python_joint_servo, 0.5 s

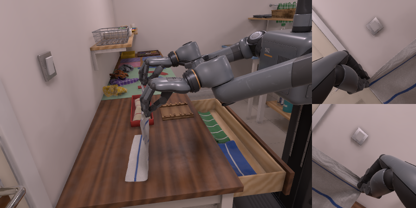R joints 57 38 -53 111 4 -80 71, 659 -20 1072, 56 1 -83, 82 2 56, 0, tips 13 42 123, 23 45 123, 6 52 127, -13 47 121. L joints 109 91 -121 124 10 -44 109, 649 243 1070, 56 2 -83, -83 -3 -56, 0, tips 16 -43 123, 24 -51 125, 6 -49 124, -13 -48 121. Torso joints 597. Base. Camera 632 783 1325, -1 -91 -41, -100 5 -8
right.servo_j([1.003, 0.664, -0.927, 1.932, 0.064, -1.393, 1.245])
right.gripper.move(0.000)
right.move_thumb(0.013, 0.042, 0.123)
right.move_index(0.023, 0.045, 0.123)
right.move_middle(0.006, 0.052, 0.127)
right.move_ring(-0.013, 0.047, 0.121)
left.servo_j([1.899, 1.585, -2.117, 2.161, 0.169, -0.760, 1.899])
left.gripper.move(0.000)
left.move_thumb(0.016, -0.043, 0.123)
left.move_index(0.024, -0.051, 0.125)
left.move_middle(0.006, -0.049, 0.124)
left.move_ring(-0.013, -0.048, 0.121)
torso.move(0.597)
base.move(0.000, 0.000, 0.000)

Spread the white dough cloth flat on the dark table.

right.servo_j([0.983, 0.667, -0.935, 1.954, 0.043, -1.402, 1.255])
right.move_thumb(0.021, 0.071, 0.109)
right.move_index(0.022, 0.032, 0.117)
right.move_middle(0.006, 0.038, 0.120)
left.servo_j([1.884, 1.600, -2.118, 2.184, 0.142, -0.773, 1.910])
left.move_thumb(0.021, -0.071, 0.109)
left.move_index(0.022, -0.032, 0.116)
left.move_middle(0.006, -0.041, 0.119)
left.move_ring(-0.013, -0.047, 0.121)
